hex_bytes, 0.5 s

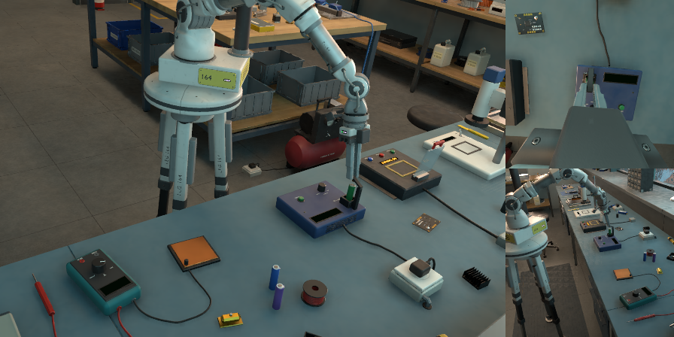R 349 645 1132, 13 97 -18, -80 0 -60, 12. Camera 783, 5 50 86, 99 -11 0

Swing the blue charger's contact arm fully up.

8DC7FE7717FF7DE7F4E0D
